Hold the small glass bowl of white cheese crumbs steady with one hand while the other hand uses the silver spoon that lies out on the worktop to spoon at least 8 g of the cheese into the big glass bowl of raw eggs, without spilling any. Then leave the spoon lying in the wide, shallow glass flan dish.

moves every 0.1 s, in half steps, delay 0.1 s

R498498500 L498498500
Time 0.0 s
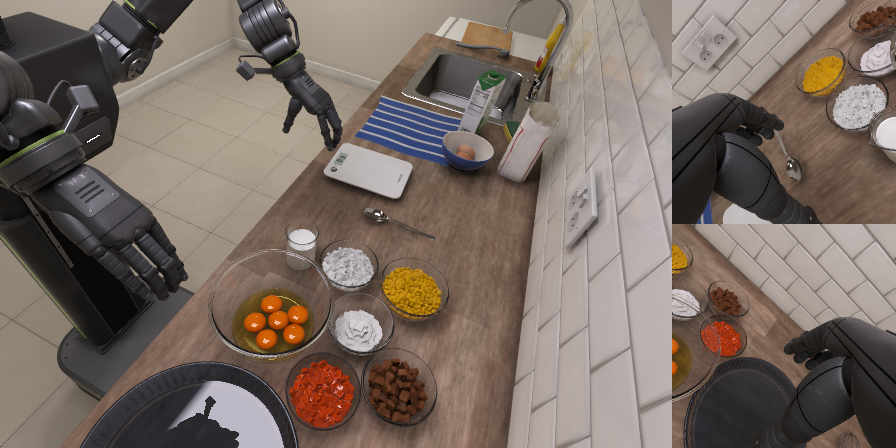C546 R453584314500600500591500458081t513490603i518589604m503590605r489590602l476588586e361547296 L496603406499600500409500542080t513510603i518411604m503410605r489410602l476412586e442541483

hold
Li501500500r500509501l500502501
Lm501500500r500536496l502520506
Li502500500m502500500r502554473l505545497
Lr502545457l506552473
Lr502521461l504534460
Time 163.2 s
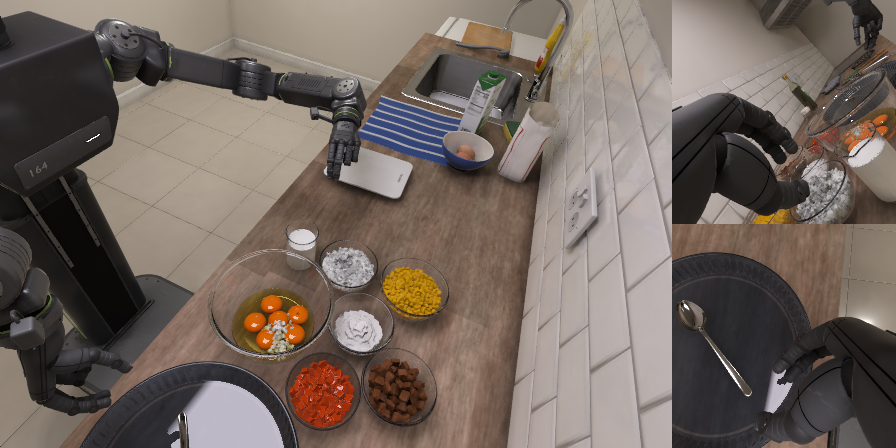C546 R439627296570570515449563442035t513515604i519563606m505564605r491534556l482533550e350576282 L510625407495579439507562578022t513478604i520443605m505443605r492466555l482467550e454619488

hold
hold
hold
hold
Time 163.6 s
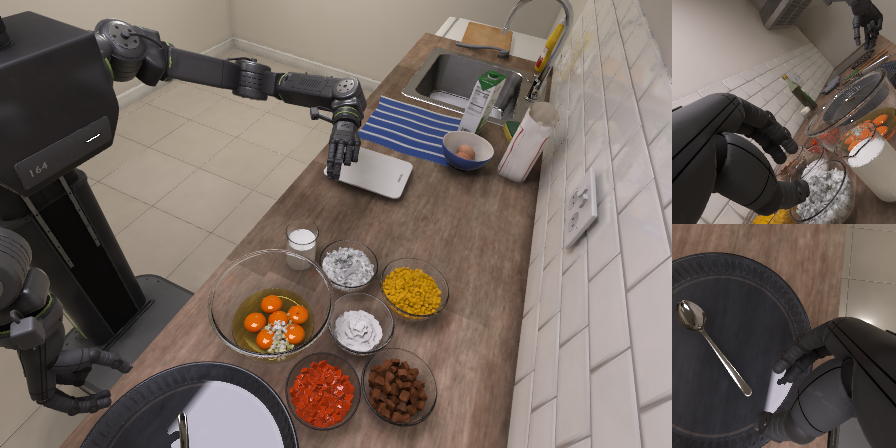C546 R439627296570570515449563442035t513515604i519563606m505564605r491534556l482533550e350576282 L510625407495579439507562578022t513478604i520443605m505443605r492466555l482467550e454619488

hold
hold
hold
hold
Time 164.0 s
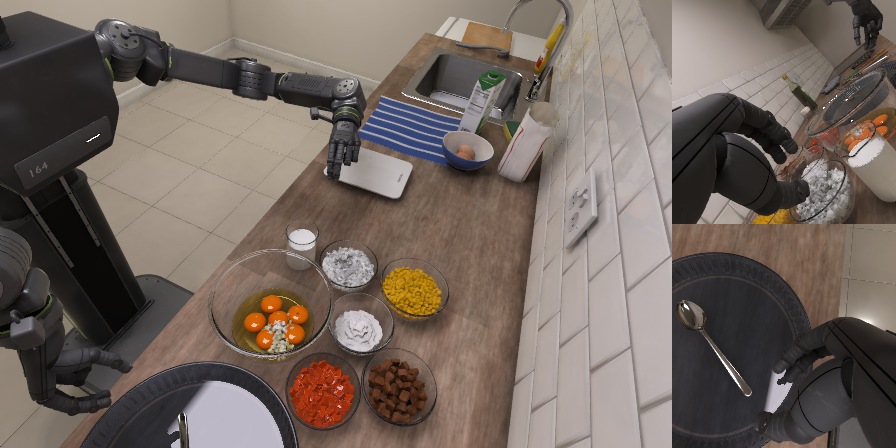C546 R439627296570570515449563442035t513515604i519563606m505564605r491534556l482533550e350576282 L510625407495579439507562578022t513478604i520443605m505443605r492466555l482467550e454619488

done
